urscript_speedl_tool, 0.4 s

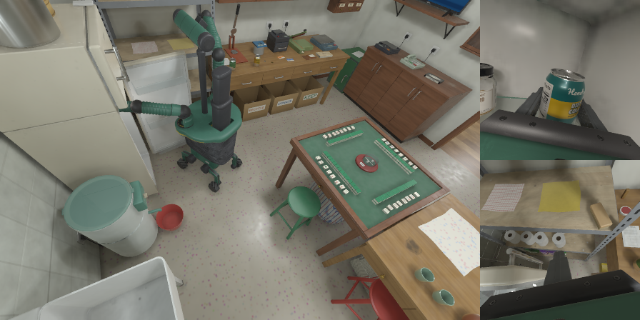R -293 789 1841, -37 83 42, 74 0 67, 0. L -1181 1083 1164, -99 7 -15, -15 0 99, 65. Base. Camera 1142, 7 80 60, 100 -9 0

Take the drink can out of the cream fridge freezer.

speedl(in_tool([0.000, -0.001, 0.000, 0.00, 0.00, 0.00]), a=5) # right
rq_move(254) # right
speedl(in_tool([0.018, -0.001, -0.085, 0.00, 0.00, 0.00]), a=5) # left
rq_move(126) # left
set_base([0.000, 0.000, 0.000])
